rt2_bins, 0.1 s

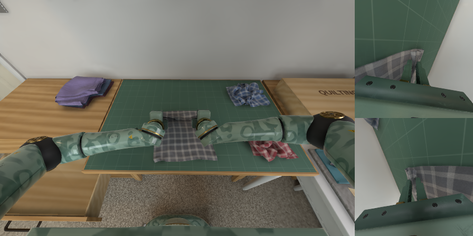R 560 -105 825, 81 0 -59, -59 0 -81, 12. L 554 84 822, 81 -1 -59, 59 -1 81, 12. Base. Head 0 52. Camera 159 0 1323, 62 0 -78, 0 -100 0

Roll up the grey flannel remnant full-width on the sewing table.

0 128 116 128 128 128 128 226 128 140 128 128 128 128 226 128 128 128 128 128
